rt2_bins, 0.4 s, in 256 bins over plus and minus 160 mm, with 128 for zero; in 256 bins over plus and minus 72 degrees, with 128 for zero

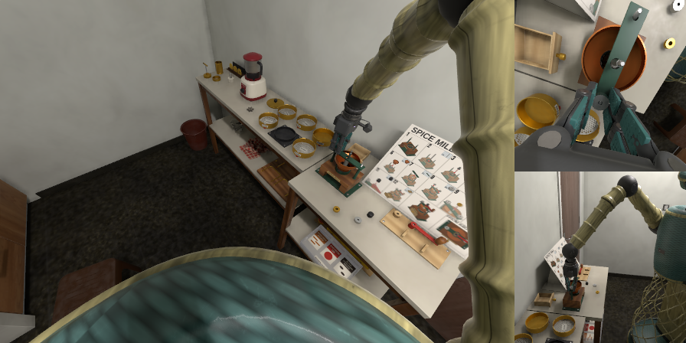R 827 -5 159, -1 0 -100, -92 40 1, 23. Camera 119 34 730, 58 28 -77, 44 -90 0

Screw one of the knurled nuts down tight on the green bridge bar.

0 128 128 128 128 128 105 226
